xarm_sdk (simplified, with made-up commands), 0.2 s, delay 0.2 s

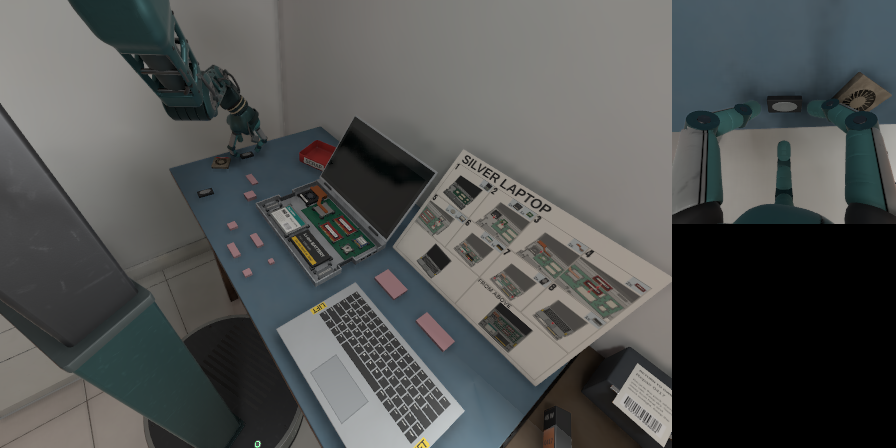R 509 273 831, 12 22 -97, -54 83 13, 63, tips 0 -40 152, 35 20 153, -34 20 152. Base. Camera -140 -401 1419, 63 29 -72, 49 -87 8
arm.set_servo_cartesian([509.4, 273.0, 831.4, 172.5, 12.5, -148.8])
arm.set_gripper_position(360)
arm.move_thumb(0.0, -39.7, 152.4)
arm.move_index(34.6, 20.0, 152.6)
arm.move_middle(-33.9, 19.6, 152.5)
base.move(0.0, 0.0, 0.0)

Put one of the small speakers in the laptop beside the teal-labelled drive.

arm.set_servo_cartesian([509.5, 273.2, 822.6, 172.5, 12.6, -148.7])
arm.set_gripper_position(355)
arm.move_thumb(0.0, -39.6, 152.3)
arm.move_index(34.6, 20.0, 151.8)
arm.move_middle(-34.7, 20.0, 152.4)
base.move(0.1, 0.0, 0.0)
